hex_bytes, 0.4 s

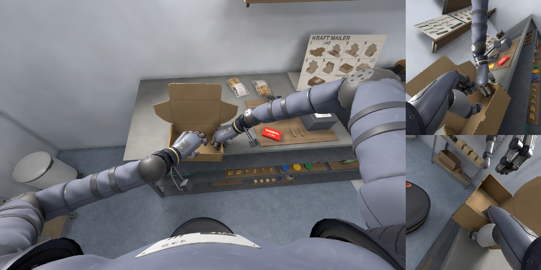R 90 659 373, 0 100 0, -100 0 -9, 3, tips 16 45 122, 21 64 125, 4 63 123, -12 61 121, -27 62 109. L -9 536 300, 29 88 38, -58 48 -66, 29, tips 15 -25 125, 21 -69 125, 4 -69 125, -12 -70 122, -28 -72 109. Base. Head -4 56. Camera 1500, 0 83 56, 100 0 0

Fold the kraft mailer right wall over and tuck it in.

800800800800800800FFF80080080080080080080080080080080080080080080099A7B48EE9725BD5D2B1E800800800800800800800800800800800800800800800800800800800800
